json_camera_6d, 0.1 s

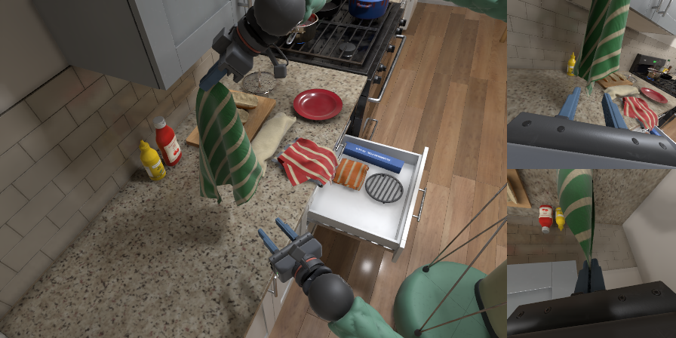R -97 -178 678, -68 46 57, -1 77 -64, 2. L 43 144 786, -53 -52 67, 83 -46 30, 40. Base. Camera 1366, -8 -64 -76
{"right": {"position": [-0.097, -0.178, 0.678], "rotation": [0.733, 0.441, 0.518, -0.012, 0.769, -0.639], "gripper": 0.002}, "left": {"position": [0.043, 0.144, 0.786], "rotation": [-0.158, -0.717, -0.679, 0.835, -0.464, 0.296], "gripper": 0.040}, "base": [0.000, 0.000, 0.000]}

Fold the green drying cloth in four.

{"right": {"position": [-0.097, -0.178, 0.678], "rotation": [0.733, 0.440, 0.519, -0.011, 0.770, -0.638], "gripper": 0.000}, "left": {"position": [0.042, 0.144, 0.786], "rotation": [-0.158, -0.717, -0.679, 0.835, -0.464, 0.296], "gripper": 0.040}, "base": [0.000, 0.000, 0.000]}
